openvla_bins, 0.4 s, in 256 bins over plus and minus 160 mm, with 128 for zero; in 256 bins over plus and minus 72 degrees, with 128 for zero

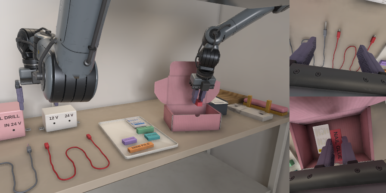R 233 14 971, -8 81 59, 99 -1 15, 21. L -357 24 737, -3 96 26, 86 -11 50, 94. Base. Camera 380, 3 -97 -26

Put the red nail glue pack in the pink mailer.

126 162 143 128 129 128 49 128 128 128 128 128 128 255 128 128 128
